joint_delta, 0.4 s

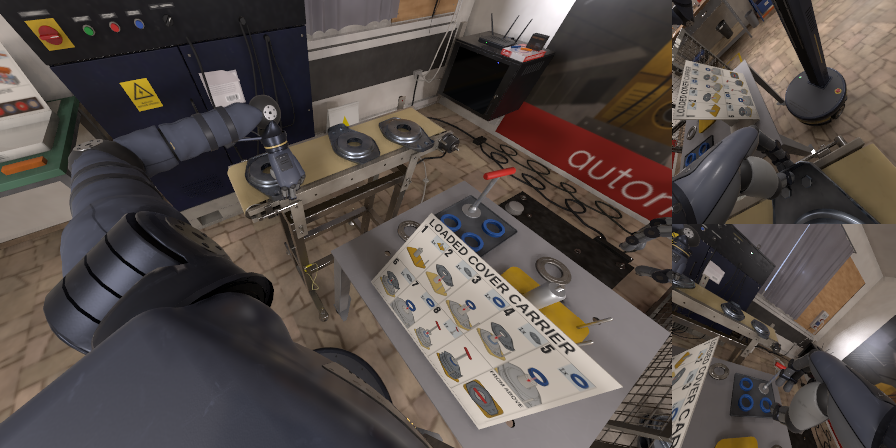R joints 36 52 -11 118 80 -71 -6, 519 -220 1092, 26 27 -93, 66 66 37, 22, tips 15 28 125, 24 65 125, 7 65 125, -10 40 66, -22 39 60. L joints 18 79 -22 99 101 -91 -96, 386 454 908, 8 24 -97, 31 92 25, 1, tips 14 -39 125, 22 -54 125, 7 -55 125, -10 -40 59, -21 -40 54. Torso joints 697. Base. Head 38 54. Camera 108 45 1399, 46 36 -81, 62 -79 0

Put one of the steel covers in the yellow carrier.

R500500500497501500497499t500500500i500500500m500500500r500500500l500500500 L547440482530451497635499t507456473i497519490m497519488r499498497l500499498 B500500500
